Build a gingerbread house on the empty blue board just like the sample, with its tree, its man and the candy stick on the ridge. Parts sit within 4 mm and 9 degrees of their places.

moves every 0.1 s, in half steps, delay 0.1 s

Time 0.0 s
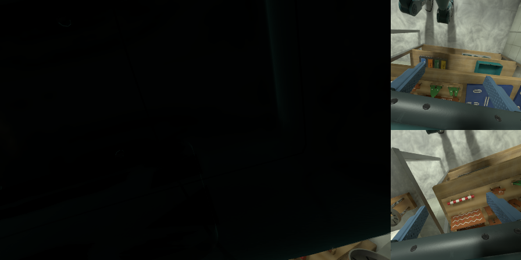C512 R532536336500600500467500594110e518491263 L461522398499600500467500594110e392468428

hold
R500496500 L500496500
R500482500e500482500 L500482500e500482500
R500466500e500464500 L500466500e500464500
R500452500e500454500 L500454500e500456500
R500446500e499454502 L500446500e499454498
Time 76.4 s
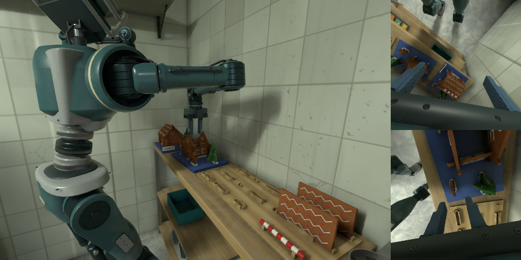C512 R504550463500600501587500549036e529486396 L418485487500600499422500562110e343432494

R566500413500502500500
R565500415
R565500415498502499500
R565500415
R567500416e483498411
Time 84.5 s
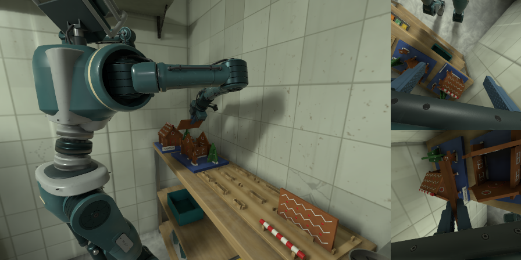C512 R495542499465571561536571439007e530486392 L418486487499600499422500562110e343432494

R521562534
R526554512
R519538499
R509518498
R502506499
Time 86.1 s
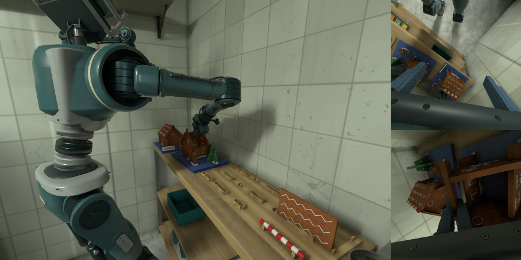C512 R500560504464570562535571439007e528498399 L418486487500600499422500562110e343432494

hold
R500502500498500499515
hold
hold
hold
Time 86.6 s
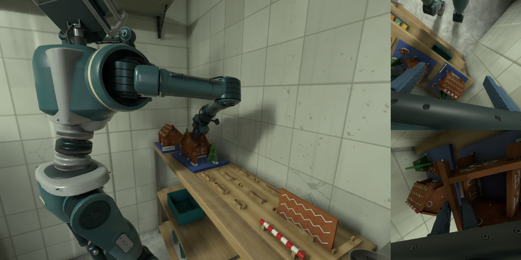C512 R500561504465571561535570438022e528498400 L418486487499600499422500562110e343432494

R502494494
R507484485
R513474479
R514468475
R519472466497496495514
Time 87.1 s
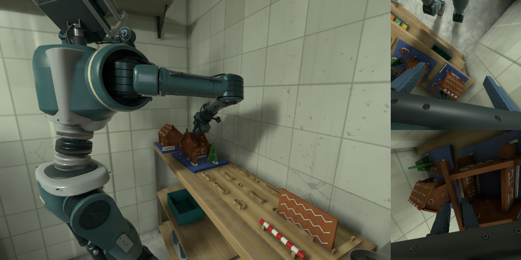C512 R502556500465571561535570438022e529496396 L418486486499600499422500562110e343432494

R525476451492490485500
R529482438487484480500
R533490433486480477500
R534498429484478476500
R536502427482478476500e502472465
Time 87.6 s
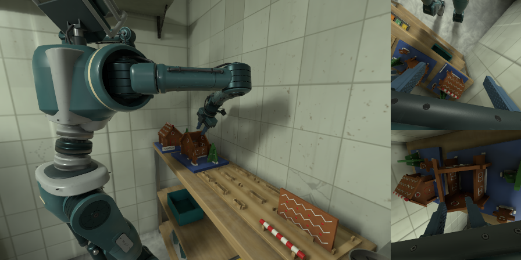C512 R509552485470582550554557438036e531489386 L418486486499600499422500562110e343432494

R534502429482478478500
R534502429483478480500
R536502427483478480500
R536502427480476482500
R536502427480476482500
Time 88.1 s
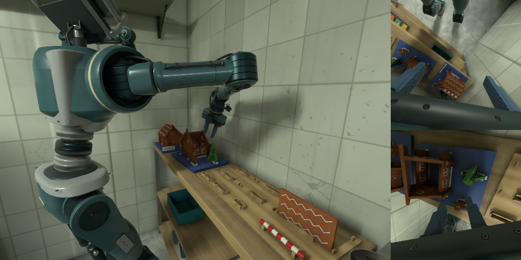C512 R519552464480593530576534445036e532484376 L418486486499600499422500562110e343432494

R536502427480476482500
R534502427480476484500
R536502427479476485500e497486476
R536502427479476485500
R536500427479474487500
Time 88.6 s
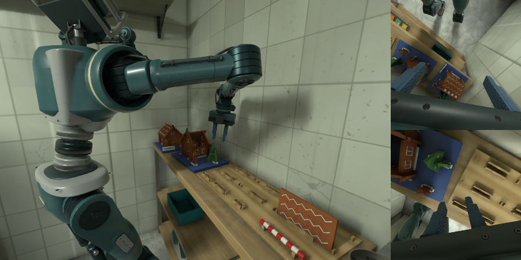C512 R529552444491599509591512460036e531482367 L418485486500600499422500562110e343432494

R534500427476474489500
R536500427476476489500
R536500427476476489500
R536502427476476491500
R536504427477476493500
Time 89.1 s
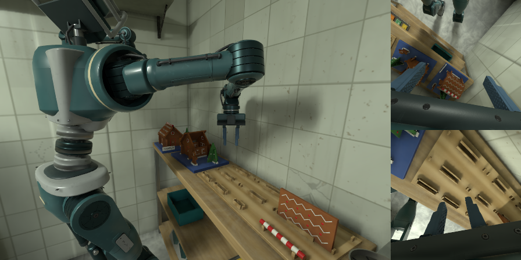C512 R539552424502599486598495482036e530482360 L418486487499600499422500562110e343432494

R536506427477476493500
R534510429475476493500
R534514429473476494500e496500486
R535518431474476496500
R535524433474478496500
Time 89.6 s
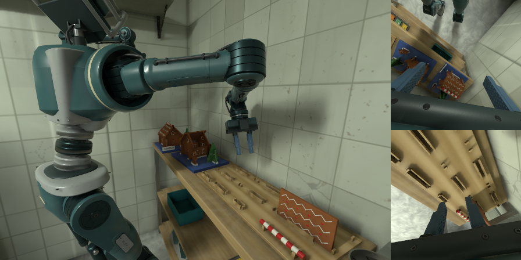C512 R549555404513593465599489508036e528483353 L418485486500600499422500562110e343432494

R532530434473478498500
R530534436471478498500e498518491
R529536438471480500500e500520494
R530538440471480500500e502524499
R527536443473480500500
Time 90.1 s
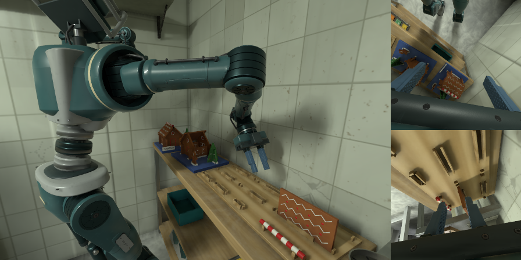C512 R558564386523581446595493530036e528487350 L418485487500600499422500562110e343432494

R526534449477482501500
R520530462483488501500e499516504
R512526474489494501500e499518502
R507520485
hold
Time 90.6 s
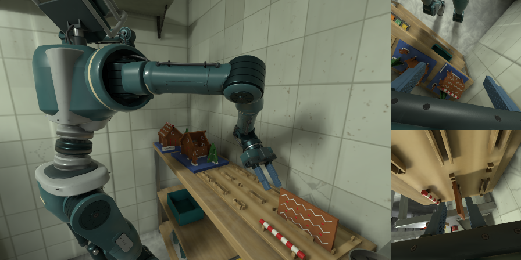C512 R563572375529571436591500542036e528492351 L418485486500600499422500562110e343432494

hold
hold
R507516485
R516532469499500498500
R517534465
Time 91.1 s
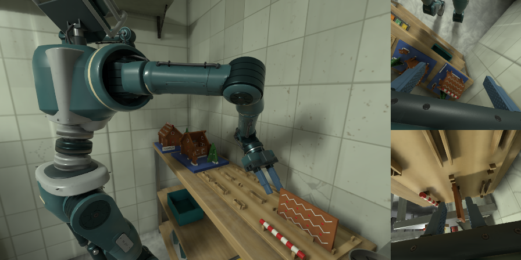C512 R565575373530571436591500542036e528493351 L418486487500600499422500562110e343431494

R512528474e496516493
R507516485
hold
R500500500
R498500499500500500464
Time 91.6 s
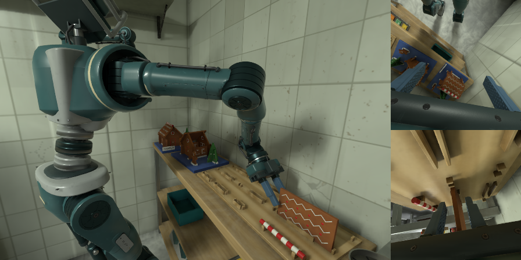C512 R567580368530570436591499542036e527495349 L418486486500600499422500562110e343432494

hold
R500500500
hold
hold
hold
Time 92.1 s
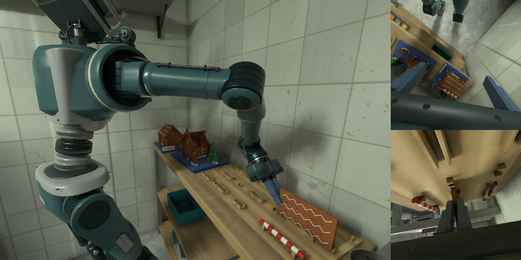C512 R567580368530570436591499542007e527495349 L418486487499600499422500562110e343432494

hold
hold
R500480500
R499458502500498500500
R499436504499488504500
R497418510496476507500
